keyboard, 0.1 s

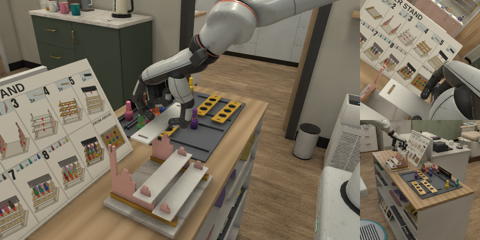R -29 335 579, -2 100 -2, -88 -1 47, 23, tips 24 37 155, 24 98 157, 9 64 89, -14 61 79, -31 59 72. Base. Camera 509, 2 49 87, 100 -4 0

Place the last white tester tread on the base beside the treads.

> a10 f11 s9 x15
